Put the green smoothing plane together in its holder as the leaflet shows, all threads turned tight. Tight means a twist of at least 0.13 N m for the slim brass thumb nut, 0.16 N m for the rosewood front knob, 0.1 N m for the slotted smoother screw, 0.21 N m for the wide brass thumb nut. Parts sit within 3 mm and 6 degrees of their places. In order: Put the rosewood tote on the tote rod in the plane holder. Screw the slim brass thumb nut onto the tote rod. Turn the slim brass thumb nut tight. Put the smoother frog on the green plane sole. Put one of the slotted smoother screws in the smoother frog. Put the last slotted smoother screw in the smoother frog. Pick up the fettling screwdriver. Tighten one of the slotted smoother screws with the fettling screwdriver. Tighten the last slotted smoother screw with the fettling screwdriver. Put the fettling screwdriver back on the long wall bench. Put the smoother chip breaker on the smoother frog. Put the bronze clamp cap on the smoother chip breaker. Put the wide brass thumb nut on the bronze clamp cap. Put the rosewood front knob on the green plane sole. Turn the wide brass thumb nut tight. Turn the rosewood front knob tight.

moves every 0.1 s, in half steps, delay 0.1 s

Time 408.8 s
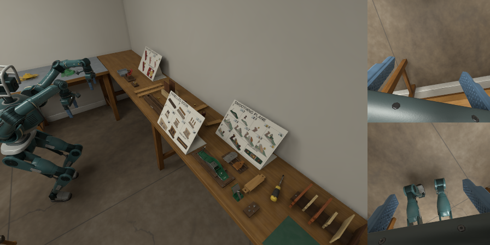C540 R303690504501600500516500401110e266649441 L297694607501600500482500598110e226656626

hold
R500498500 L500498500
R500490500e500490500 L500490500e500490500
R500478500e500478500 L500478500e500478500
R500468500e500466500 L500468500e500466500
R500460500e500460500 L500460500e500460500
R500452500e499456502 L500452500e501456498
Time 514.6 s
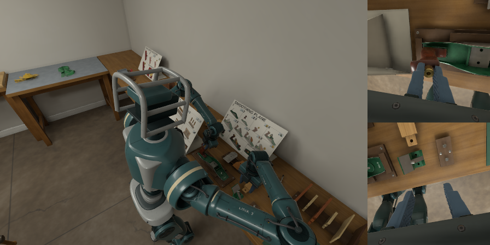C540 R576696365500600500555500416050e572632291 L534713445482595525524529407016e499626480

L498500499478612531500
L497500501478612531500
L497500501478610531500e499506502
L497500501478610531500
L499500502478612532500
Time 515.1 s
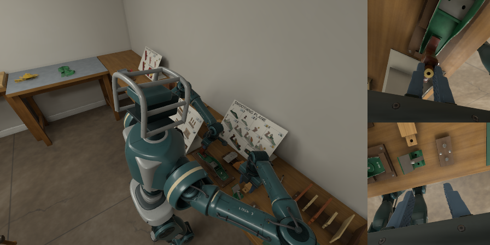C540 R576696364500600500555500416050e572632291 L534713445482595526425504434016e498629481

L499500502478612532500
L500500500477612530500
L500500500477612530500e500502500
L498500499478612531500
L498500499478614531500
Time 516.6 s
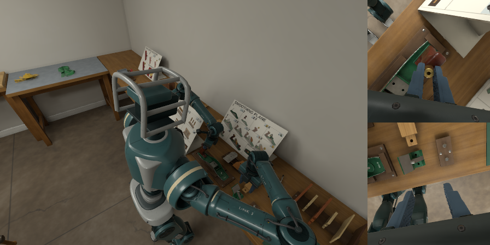C540 R575696365500600500555500416050e572632291 L534713445482595525547486587016e497633483

L500500500497510503500
hold
hold
L500500500500500500510
L500500500500500500508
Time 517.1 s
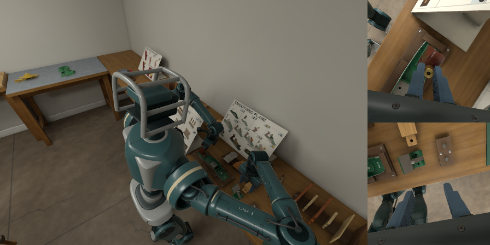C540 R575696365500600500555500416050e572632291 L534713445482595525557489581015e497633483

hold
hold
L500500500504478495500
L500500500512438483500
L500500500517412476500e501494498
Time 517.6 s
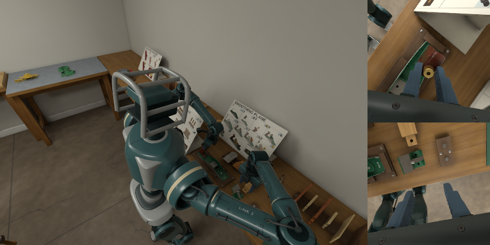C540 R575696365500600500555500416050e572632291 L534713445482595525546486588023e497633483

L500500500518404474500
L500500500520402475500
L500500500520400475500
L500500500520402473500e501492498
L500500500518402473500
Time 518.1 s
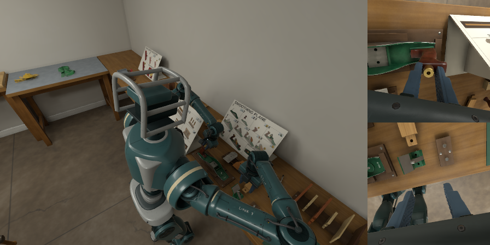C540 R575696365500600500555500416050e572632291 L534713445481595525455469583023e498633483

L500500500518402473500
L500500500518402474500e501490496
L500500500520402475500
L500500500520400473500
L500500500516424480500
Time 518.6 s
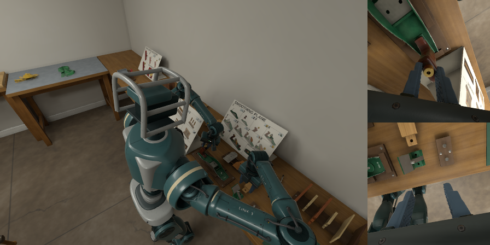C540 R575696364500600500555500416050e572632291 L534713445481595525402479506023e498630482

L500500500506464489500
hold
L500500500500500500500
hold
L500500500500500500492
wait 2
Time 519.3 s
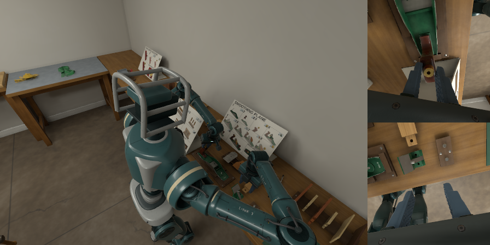C540 R576696365500600500555500416050e572632291 L534713445482595525403487480023e498630482

L500500500500500500493
hold
hold
L500500500499510504500
L500500500495526507500
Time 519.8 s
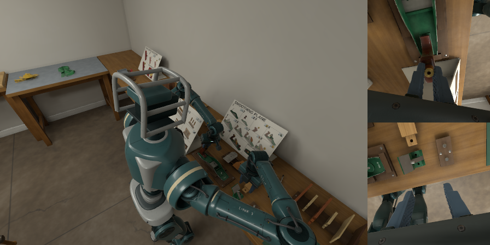C540 R575696365500600500555500416050e572632291 L534713445482595525403487481015e498630482

L500500500492536510500
L500500500492538510500
L500500500492540510500
L500500500492540512500
L500500500495532509500
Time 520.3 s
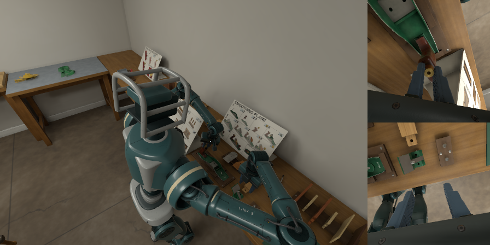C540 R575696365500600500555500416050e572632291 L534713445482595525403478514016e498631482

hold
L500500500499504502500
L500500500499502502500
hold
hold
L500500500496514505500
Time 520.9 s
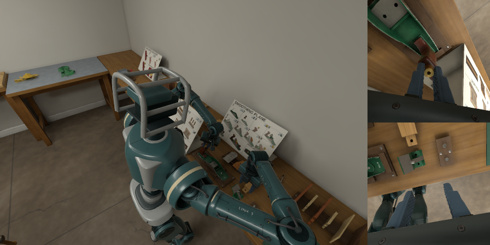C540 R575696365500600500555500416050e572632291 L534713445482595525406476524016e498631482

L500500500495528509500
L500500500495534509500
L500500500495532509500
L500500500496520505500
hold
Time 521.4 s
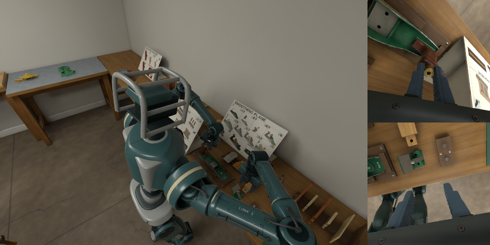C540 R575696365500600500555500416050e572632291 L534713445482595526416471547016e498632482

hold
L498500499496514505500
L498500499495528509500
L500500500495532509500e501494498
L500500500495530509500
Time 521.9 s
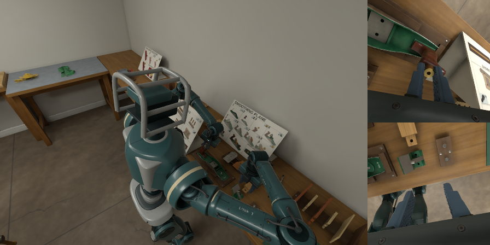C540 R576696365500600500555500416050e572632291 L534713445482595525423470557016e498632482

L500500500496520505500
hold
hold
L500500500500500500510
L500500500500500500508
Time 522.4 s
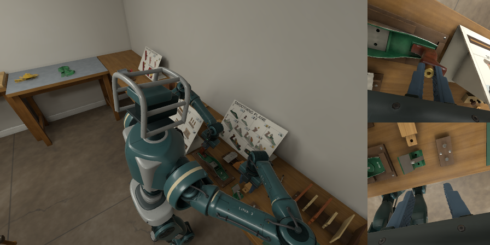C540 R575696365500600500555500416050e572632291 L534713445482595525434469568015e498631482

hold
hold
L500496500
L503484497
L505470491
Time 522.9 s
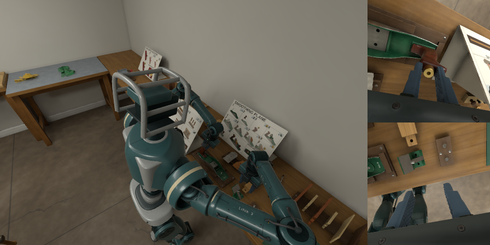C540 R575696365500600500555500416050e572632291 L534713445482595525434469568023e498631482

L508460488
L508456488
L508462490
L505474493
L503486497
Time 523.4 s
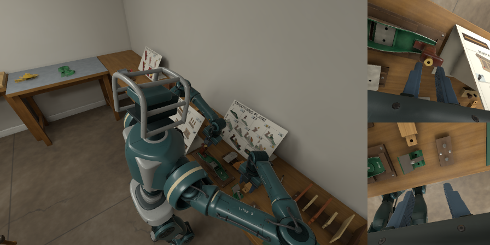C540 R575696364500600500555500416050e572632291 L536703442482595525434469568023e498626481

hold
hold
R499514515500536500525 L491480507498500499500
R499530527500572500500 L482458515496502499500
R499536533498584499500 L476436525494504498500
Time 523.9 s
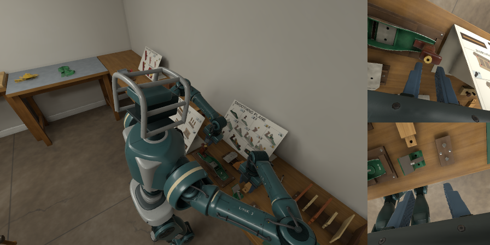C540 R575698366500600500546500411052e573632292 L536700442482595525434470568023e497625481

R496536535498586499500e522496540 L470424530492504497500
R496534535500588500500e519496541 L468416531492504497500
R499534533500588500500e517502540 L468414531492504497500
R497536533500588500500 L468414531493506495500
R499536533500586500500 L467416533493506495500e431470520
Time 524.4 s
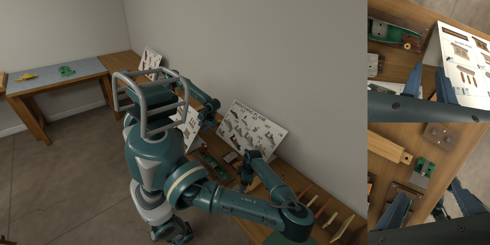C540 R575707375500600500466500406075e578632304 L528679450486597519436477573023e481615490

R498540529500574500500 L461422537492504497500e427476521
R496546522500558500500 L454434545491504497500
R500546513501534498500 L444462554489508494500
R501540504 L437488558486510493500
R500522500 L439508559486510493500
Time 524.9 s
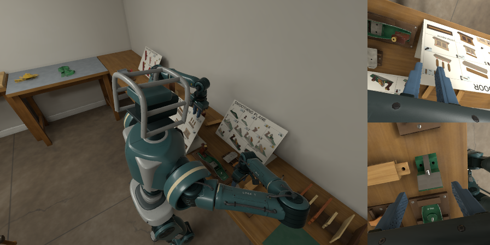C540 R575719382500600500419500442075e582636313 L516660462492599511439487578023e458613498

L444520554488508492500
R500500500 L458520540491506495500e423534508
L472512526495504496500
L486504514
R500500500 L496502505
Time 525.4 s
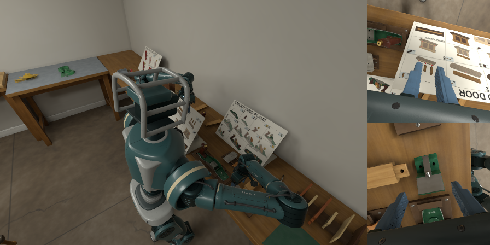C540 R574722382500600500419500442075e582638313 L503664474500600501444499583023e435624502

L500502500499500502500
hold
R500504500500500500496 L500500500
R499524496498502499500
R499544491498506499500
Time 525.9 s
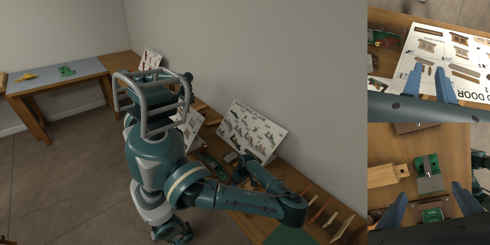C540 R575722382500600500419500442073e582638313 L502664475499600500445499583023e434624502

R500550494
R501542498
R500524500
R500508500
hold
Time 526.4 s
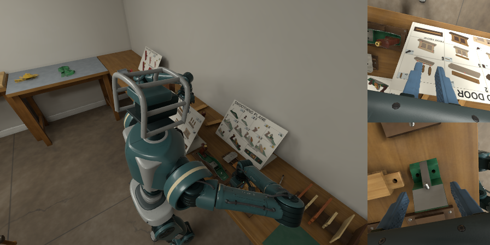C540 R574733381500600499417500444071e583643315 L502664475499600500445499583023e434624502

hold
R500500500500500500460
R500500500500500500460
R500500500500500500460
R500500500500500500460
R500500500500500500460
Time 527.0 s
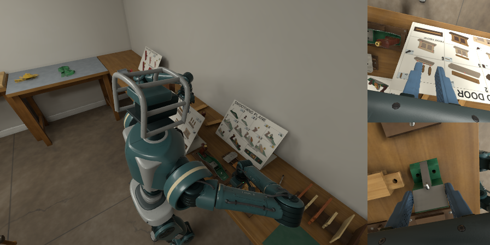C540 R574733381500600499417500444051e583643315 L502664475499600500445499583023e434624502

R500500500500500500490
R500500500500500500490
R500500500500500500490
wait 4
R500470500e498478493
R500442500
R501428503
R499430502
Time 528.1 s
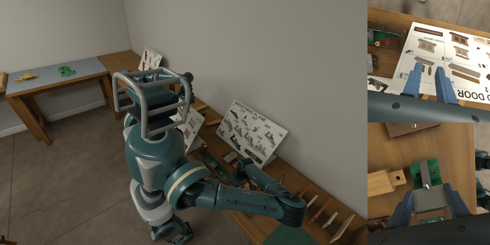C540 R574727381500600500417500444051e582640314 L502664475499600500445499583023e434624502

R493442513
R484458526
R468476552
R453488577500498500500e513490589
R447492587e509490601
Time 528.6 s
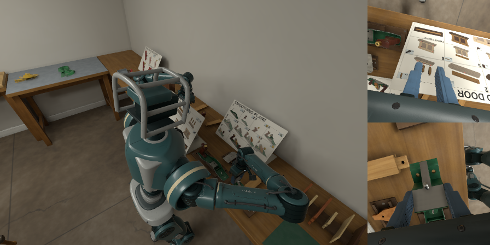C540 R571714387500600500417500444050e583634318 L502664475499600501445499583023e434624502

R445492589e501494604
R445492589499498502500e495500604
R445492589e487500602
R445494589e480504597
R447494587e472502596
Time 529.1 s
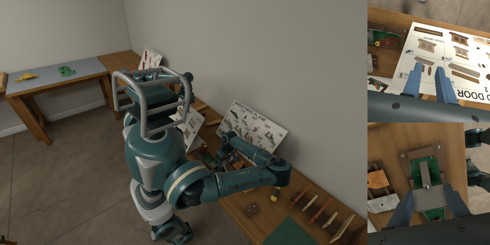C540 R556712411499600499418499443050e583633347 L502664475499600501445499583023e434624502

R449494584
R454498575502498501500
R470514547
R489528517
R499522502
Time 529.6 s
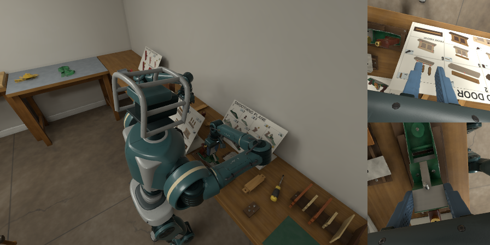C540 R544713432499600499419499442050e575636368 L502664475499600500445499583023e434624502

hold
hold
hold
R504508495501502498500
R507518492
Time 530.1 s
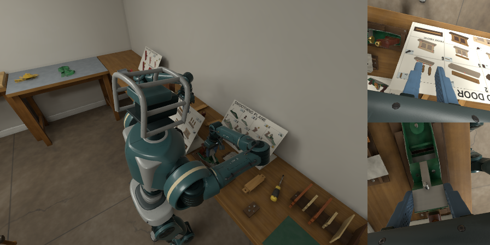C540 R544716432499600500419499442050e575637369 L502664475499600500445499583023e434624502

R504518495502502501500
R501512498
R500510500
R500510500
hold
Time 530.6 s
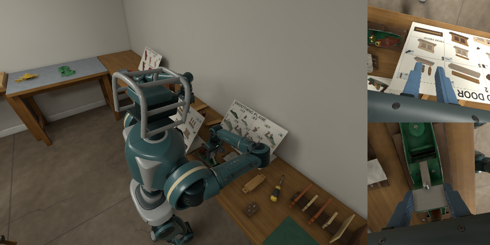C540 R545720431499600500418500443050e576640368 L502664475499600500445499583023e434624502

hold
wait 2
R500510500
R500524500
R500524500
R500514500
